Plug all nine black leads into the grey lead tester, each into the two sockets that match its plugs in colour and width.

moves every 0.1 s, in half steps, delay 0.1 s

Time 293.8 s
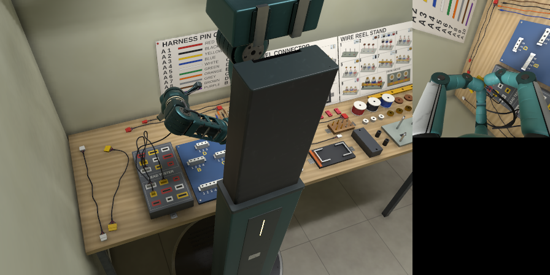C548 R472721476494582557514557419008t500496629i512507637m484509637e530716451

R506584503445504488500
R499584494443500490500
R494584489443498490500
R485582483443494490500
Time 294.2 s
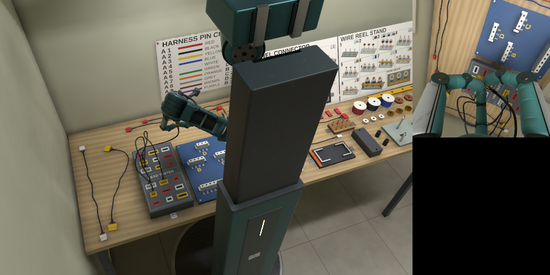C548 R473740475504598518516517403008t500496629i512507637m484509637e533716446

R476578475441490491500
R471572468441486491500
R468566466443486492500
R471552470452488493500
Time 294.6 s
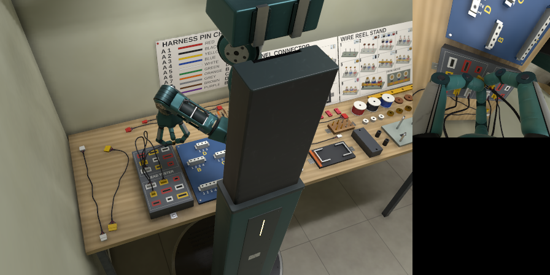C548 R468757468513596475523472407008t500496629i512507637m484509637e525717443

R474540475464492495500
R467534468480496498500
R458530462
R470516474
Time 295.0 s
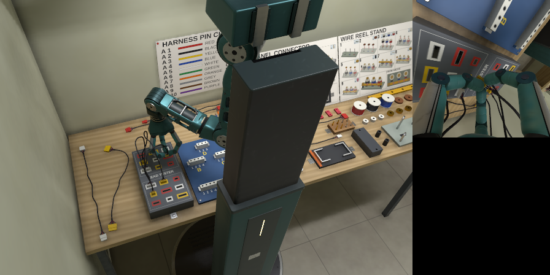C548 R461766460518587454526451417008t500496629i512507637m484509637e516717447

R489504492
R498500500500500502500
hold
hold
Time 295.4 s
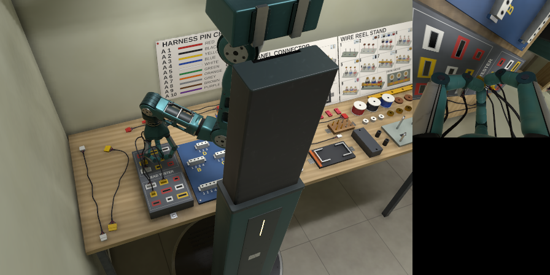C548 R458767458517587454526451417008t500496629i512507637m484509637e515717447

hold
R500500500
R494506497
R482520489
R479526484
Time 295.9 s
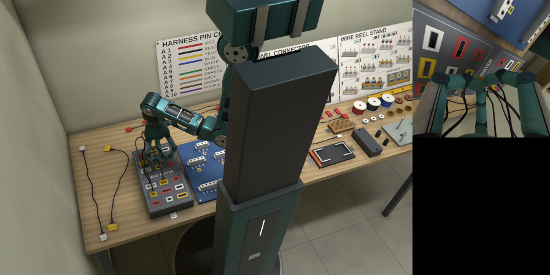C548 R458768458517587454527451417008t500496629i512507637m484509637e515717447

R484526489
R491518494
hold
hold
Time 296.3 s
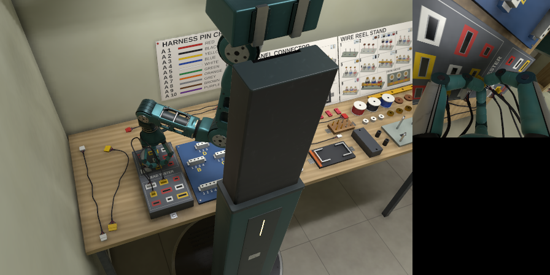C548 R454773455517587454526451417008t500496629i512507637m484509637e512717448

R500500500
hold
hold
hold
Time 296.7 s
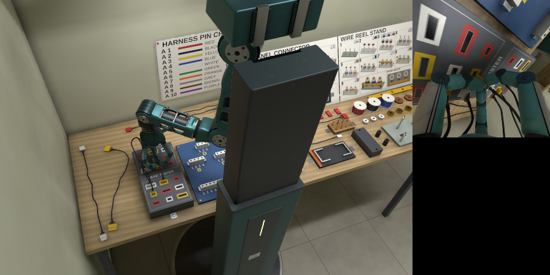C548 R454773455517587454527451417008t500496629i512507637m484509637e512717448

R500506502504498503500
R501512504507498505500
R501512504
R499510504504500501500
